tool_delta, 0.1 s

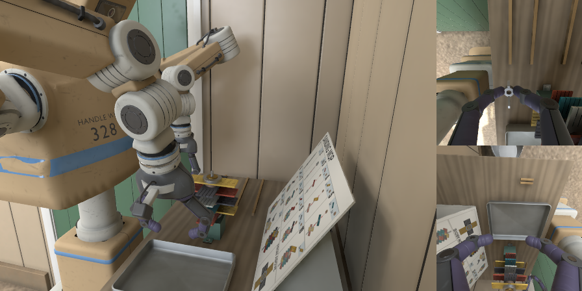R -74 294 437, 7 97 25, -96 0 26, 52, tips 0 -34 133, 0 34 133. L -107 363 804, 0 100 0, 97 0 -22, 12, tips 0 14 145, 0 -15 146. Base. Camera 465, 0 29 96, 100 0 0

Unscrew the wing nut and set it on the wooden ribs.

R500501500500500500501t500500500i500500500 L499495542500500504488t500490496i500515494 B500500500
